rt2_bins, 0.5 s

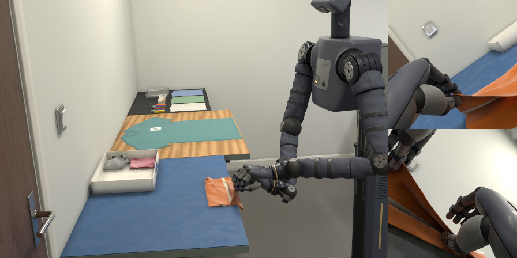R 484 7 23, 96 -11 -24, 24 -3 97, 22, tips 15 28 124, 21 66 126, 4 65 125, -13 66 121, -28 68 109. L 510 140 68, 70 -9 -71, -70 10 -70, 0, tips 15 -40 125, 21 -52 126, 3 -49 126, -13 -47 121, -28 -49 110. Base. Camera 888 1752 748, -13 -96 -26, -99 15 -6

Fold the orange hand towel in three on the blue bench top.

0 126 110 128 128 128 128 194 128 128 128 128 128 128 128 128 128 128 128 128 128 128 128 128 128 128 128 128 128 254 128 128 128 128 128 128 128 128 128 128 128 128 128 128 128 128 128 128
